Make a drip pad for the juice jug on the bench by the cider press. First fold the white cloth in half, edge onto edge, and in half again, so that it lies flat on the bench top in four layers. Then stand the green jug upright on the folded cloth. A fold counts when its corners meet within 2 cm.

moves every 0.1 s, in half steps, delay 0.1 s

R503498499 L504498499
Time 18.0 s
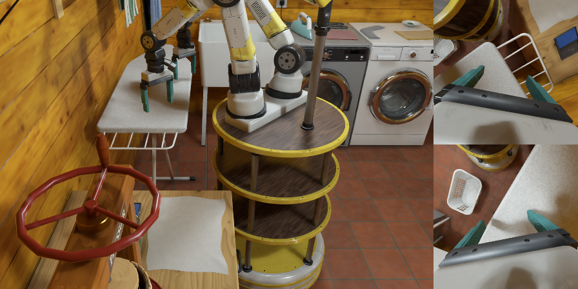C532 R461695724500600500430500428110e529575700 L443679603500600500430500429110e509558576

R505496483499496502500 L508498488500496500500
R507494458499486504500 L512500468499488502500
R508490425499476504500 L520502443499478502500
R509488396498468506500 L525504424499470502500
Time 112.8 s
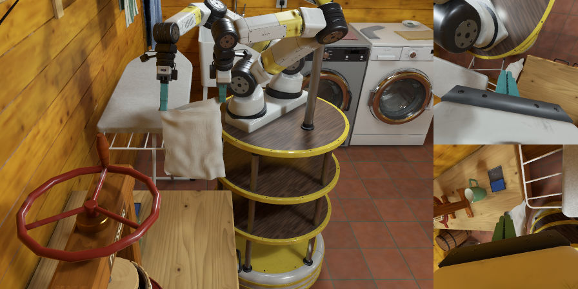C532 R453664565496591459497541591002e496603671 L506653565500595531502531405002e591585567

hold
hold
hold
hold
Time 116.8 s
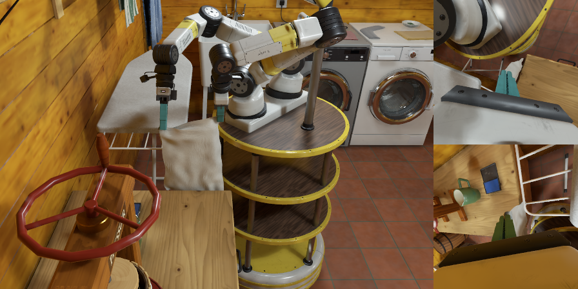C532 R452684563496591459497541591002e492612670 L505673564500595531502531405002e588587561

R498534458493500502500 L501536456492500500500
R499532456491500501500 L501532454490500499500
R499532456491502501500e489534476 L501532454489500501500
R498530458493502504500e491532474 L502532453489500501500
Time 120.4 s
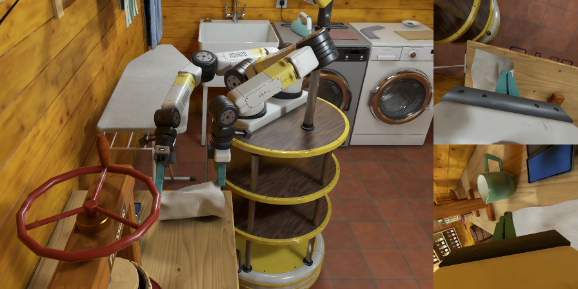C532 R452712505492564424494576565002e488649637 L505701505500600503502503400002e578599540

R496498474493502504500 L509498469
R497500474493502502500 L509498471498500499500
R496500474493502502500 L509498471
R496500474493502504500 L507496471498500499500
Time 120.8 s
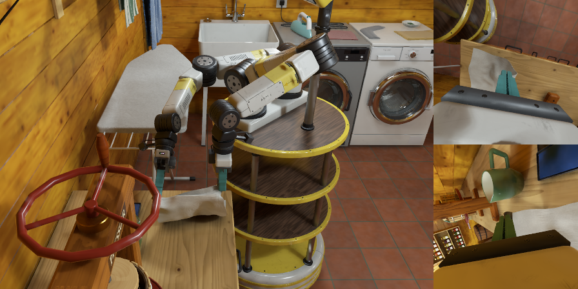C532 R453712499492560420494579560002e490653633 L506701498500600502502502400002e578601538

R496498474493502504500 L507496469
R496498472493502504500 L509496469496500499500
R495500475493502504500 L510498474
R494500486 L509498484
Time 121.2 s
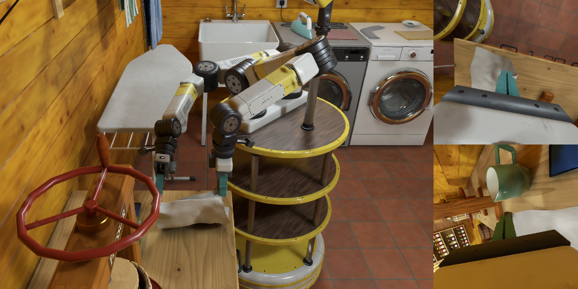C532 R453712492491555417493583556002e492657629 L506701492500600500501500400002e576602536

hold
L507496498
hold
hold
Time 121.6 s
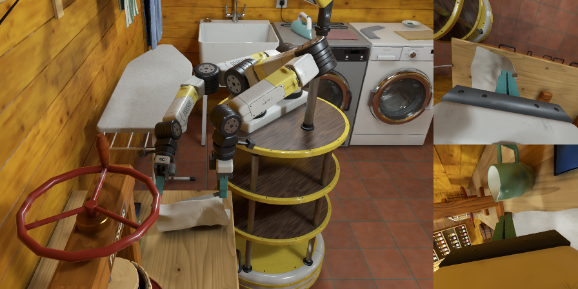C532 R453713491491555417493583555002e492658628 L507701491500600500501500400002e576602536

hold
R496512505 L510516507
R500526508504502501500 L512538514
R501534509506502502500 L513546519
R503534509506502502500e504510495 L513546519
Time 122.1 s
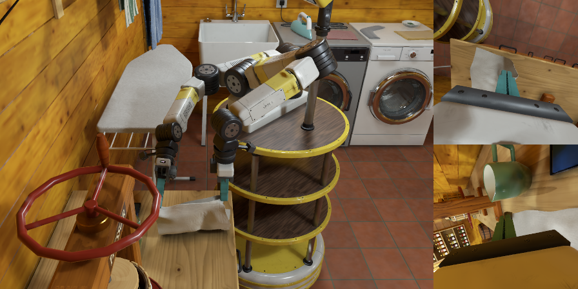C532 R454717492491556418493582557002e492659628 L508708493500600500501500400002e577605535

R505534510506502502500e503510497 L512546521
R505532512508502500500e504506495 L511544524498500501500
R504530514508502500500 L510540528494500500500
R505530518508502500500 L510536530490500499500e508504502
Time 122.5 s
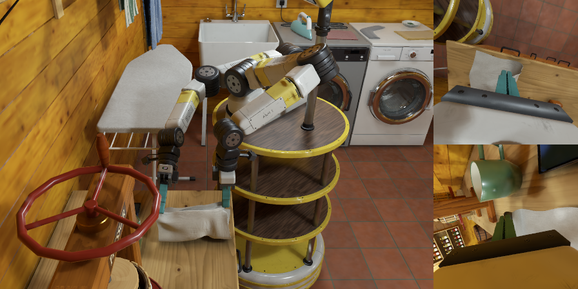C532 R455724494491560421493579561002e492661628 L509717497500600499501499400002e578607534

R504528522510502501500 L508532534488498498500
R504524522511502499500 L508532536487500500500
R505522525511500499500 L508532536489500501500
R505522525510500501500 L508530534489500501500
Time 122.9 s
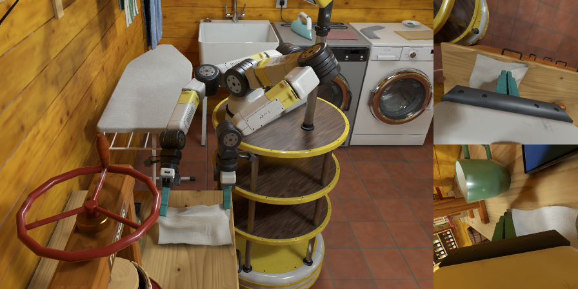C532 R456731499492566426494574567002e492660629 L510725505500599489502489401002e580607535

R505522525510500501500 L508530534490500499500
R504520522509502499500 L507528531492500500500
R502512515506502500500 L504516520494500500500
L503504509
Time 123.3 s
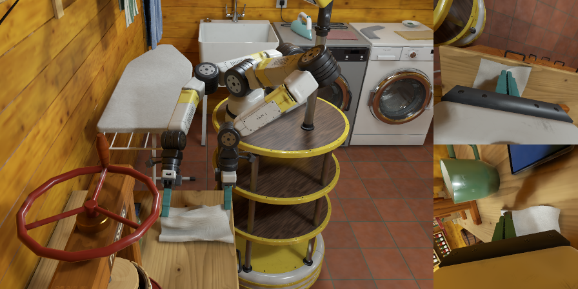C532 R457735503492570429495570571002e491658629 L511731511500599483502483401002e580609534

hold
R500498500
hold
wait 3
Le473474498
